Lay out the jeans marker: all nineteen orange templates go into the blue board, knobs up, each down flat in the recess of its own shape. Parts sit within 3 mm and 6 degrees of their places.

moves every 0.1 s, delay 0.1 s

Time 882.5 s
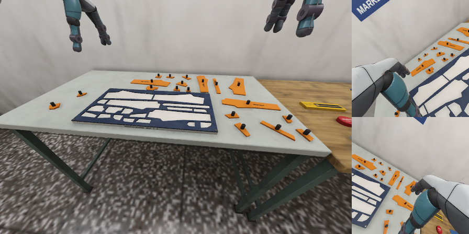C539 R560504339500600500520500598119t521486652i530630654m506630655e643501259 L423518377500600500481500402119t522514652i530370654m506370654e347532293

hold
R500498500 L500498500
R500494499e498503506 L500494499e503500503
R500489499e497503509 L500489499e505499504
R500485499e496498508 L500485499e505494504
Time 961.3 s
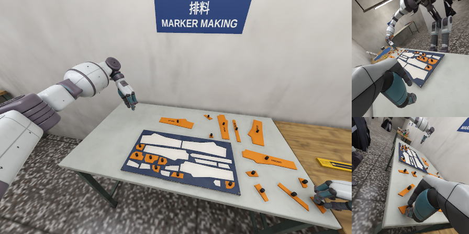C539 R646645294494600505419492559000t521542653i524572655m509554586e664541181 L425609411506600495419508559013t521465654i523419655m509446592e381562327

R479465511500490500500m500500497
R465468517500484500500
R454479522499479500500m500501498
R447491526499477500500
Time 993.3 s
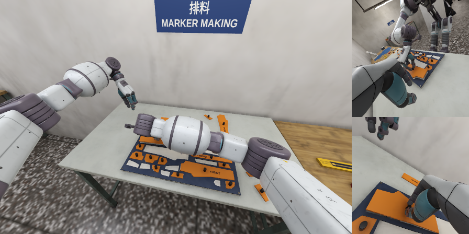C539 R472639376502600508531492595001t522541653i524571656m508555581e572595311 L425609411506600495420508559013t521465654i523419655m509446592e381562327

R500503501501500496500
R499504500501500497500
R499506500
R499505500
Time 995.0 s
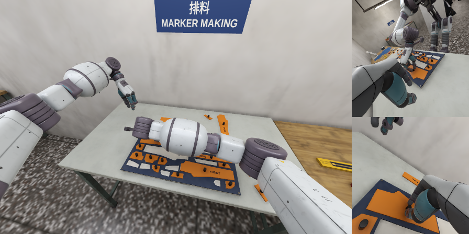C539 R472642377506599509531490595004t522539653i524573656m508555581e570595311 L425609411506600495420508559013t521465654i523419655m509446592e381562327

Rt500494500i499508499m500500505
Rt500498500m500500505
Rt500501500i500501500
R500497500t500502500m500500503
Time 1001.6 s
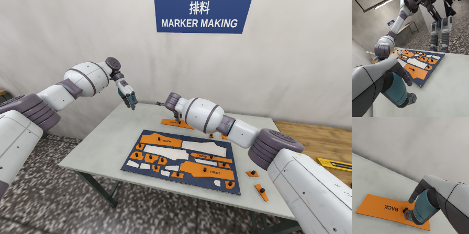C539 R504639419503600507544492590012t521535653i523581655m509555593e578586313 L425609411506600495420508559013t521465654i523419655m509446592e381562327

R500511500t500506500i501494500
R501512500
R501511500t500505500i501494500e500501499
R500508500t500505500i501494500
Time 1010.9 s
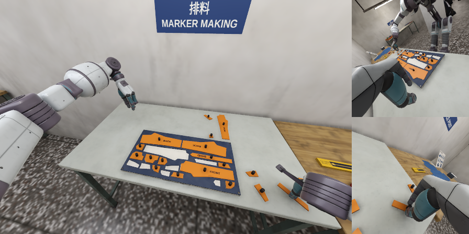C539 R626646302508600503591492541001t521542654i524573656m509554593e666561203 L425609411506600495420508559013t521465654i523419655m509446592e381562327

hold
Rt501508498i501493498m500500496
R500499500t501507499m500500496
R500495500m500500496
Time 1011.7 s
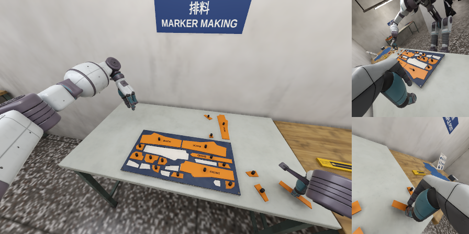C539 R625639303507600503588492547001t521542654i524572655m509555583e666558201 L425609411506600495419508559013t521465654i523419655m509446592e381562327

R480476507500475500500t501507498m500501498
R478488509500471501500
R477497510500470501500
R476501510500469501500
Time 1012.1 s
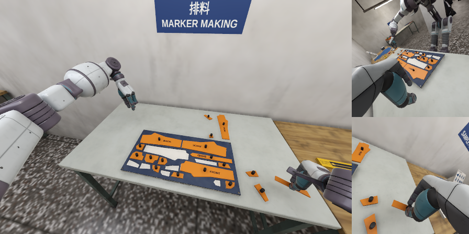C539 R616630306506600505565492575001t521542654i524572655m509556581e666552195 L425609411506600495420508559013t521465654i523419655m509446592e381562327

R477501510501469501500
R477500510501469501500
R476500510501469501500
R477500510500469501500
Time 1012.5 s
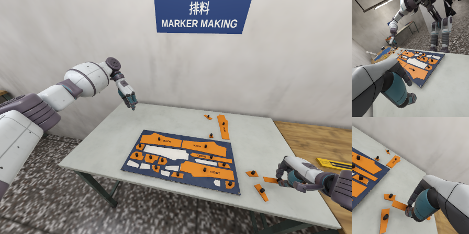C539 R606630311504600507525492596001t521542654i524572655m509556581e666549192 L425609411506600495420508559013t521465654i523419655m509446592e381562327

R477500510500469501500
R477500511500469502500
R477501511500469502500
R477501511500469501500
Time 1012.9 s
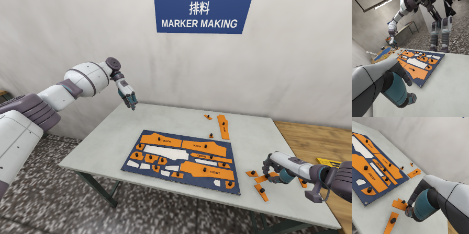C539 R596630315500600507480493598001t521542654i524572655m509556581e666550193 L425609411506600495420508559013t521465654i523419655m509446592e381562327

R477500511500470501500e501511521
R477500512500470501500
R476500512500468501500
R475501511500468501500
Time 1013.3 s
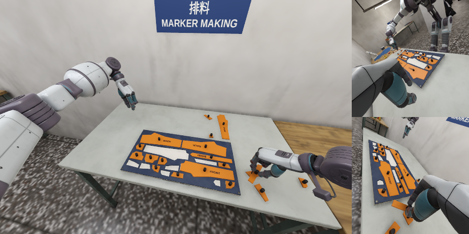C539 R586630319497600507440493579001t521542654i524572655m509556581e666554202 L425609411506600495420508559013t521465654i523419655m509446592e381562327

R476501511500469501500
R476500511499470501500
R476500511499470500500
R477500511499469500500e490519547
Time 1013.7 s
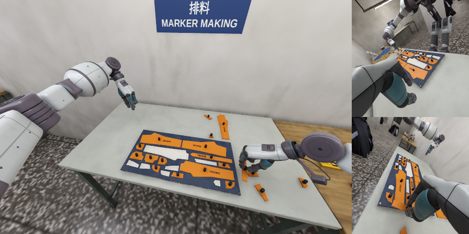C539 R575630323494600504411493545001t521542654i524572655m509556581e665563217 L425609411506600495420508559013t521465654i523419655m509446592e381562327

R477500511499469500500e487518549
R476501512500470500500e484518551
R476501511500470499500
R476501511499469499500
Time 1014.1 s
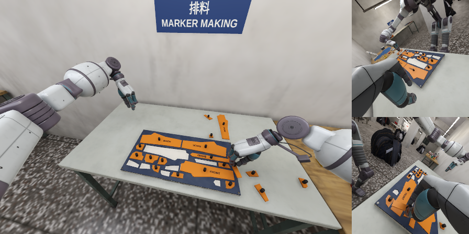C539 R565630328493600502400493501001t521542654i524572655m509556581e659571237 L425609411506600495419508559013t521465654i523419655m509446592e381562327

R476500511499469499500
R476501511499470499500e473510552
R477500511500470499500e471506551
R476500511500470499500e468505550
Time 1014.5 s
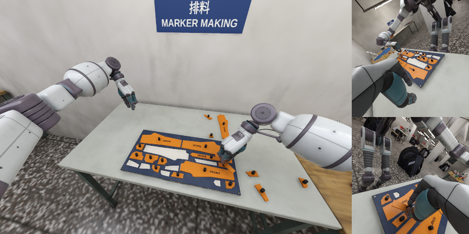C539 R555630332493600498410493457001t521542654i524572655m509556581e649577258 L425608411506600495420508559013t521465654i523419655m509446592e381562327

R476501511499470499500e466505549
R476501511499470499500e464503547
R476502511500470498500e463502544
R478508510501472498500e463502539
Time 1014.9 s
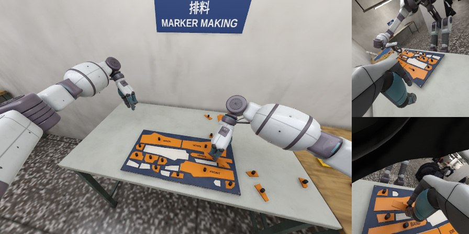C539 R545630337494600495438492422001t521542654i524572655m509556581e635579278 L425609411506600495420508559013t521465654i523419655m509446592e381562327

R481515508500476499500e467505531
R487521505500483499500
R493523503500490499500
R497518501
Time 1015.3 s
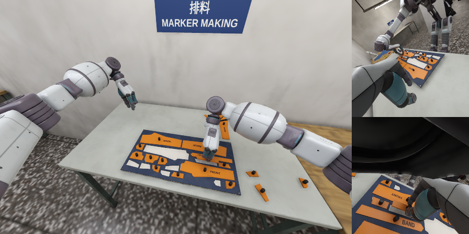C539 R538637339497600493465493407001t521542654i524572655m509556581e622581291 L425609411506600495419508559013t521465654i523419655m509446592e381562327

R499510500
R500504500
R500501500501500500500
hold
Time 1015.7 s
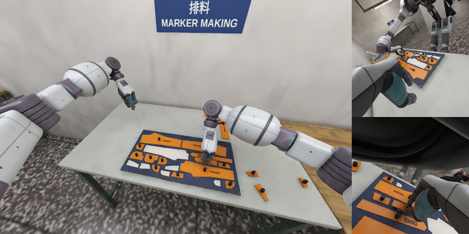C539 R537641340498600493466493406001t521542654i524572655m509556581e619583292 L425608411506600495420508559013t521465654i523419655m509446592e381562327

hold
R501501499502500499500
R501502499504501499500
R501503499
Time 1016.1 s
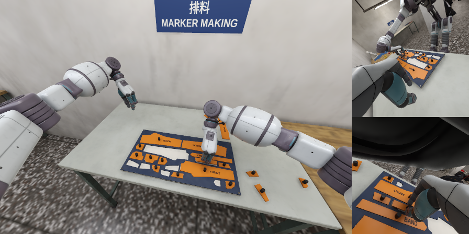C539 R537641340498600496466496406001t521542654i524572655m509556581e620583292 L425608411506600495420508559013t521465654i523419655m509446592e381562327

R500504499
R500504500
R500504500
hold
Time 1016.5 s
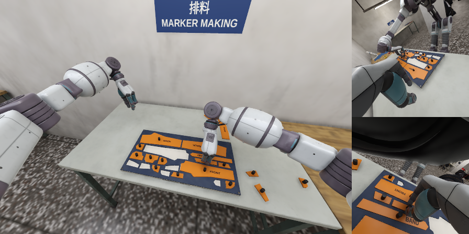C539 R538642340498600498466497406001t521542654i524572655m509556581e621584291 L425608411506600495420508559013t521465654i523419655m509446592e381562327

R500501500
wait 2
Rt501504499i500497499
R500500500t500499500i500499500
Ri500501500
Rt500499500
Ri500501500
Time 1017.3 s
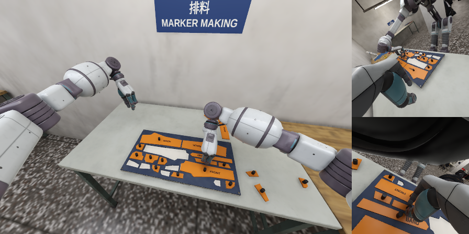C539 R538643340498600497466497406003t521541654i524573655m509556581e621584291 L425608411506600495420508559013t521465654i523419655m509446592e381562327

Rt500499500i500501500
Rt500495500i499506500m500500501
Rt501492499i499509499m500499506
Rt500495500i499507500m500500505
Rm500499508
R500499500m500499506
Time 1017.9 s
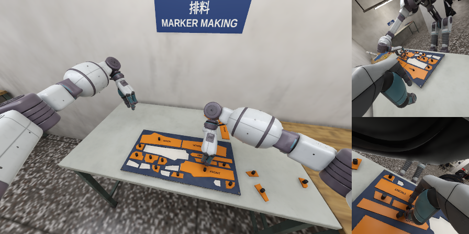C539 R538643340498600498466497406013t522534653i523581655m509555585e621584291 L425608411506600495420508559013t521465654i523419655m509446592e381562327

R500495500
R500490500m500500503
R501481503500501500500e503489502
R504473507500503501500e504485503
